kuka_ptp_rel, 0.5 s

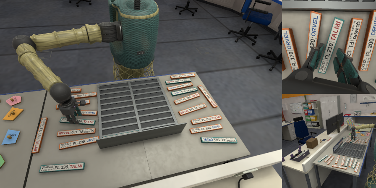R joints 105 80 76 114 -87 -89 -39, 615 -494 53, 0 1 -100, 95 -30 0, 41. Torso joints 541. Base. Camera 1127 -271 817, -61 20 -77, 25 97 5

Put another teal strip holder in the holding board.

PTP_REL {A1 -0.55, A2 -0.43, A3 -0.79, A4 -0.11, A5 -0.78, A6 0.61, A7 0.30}
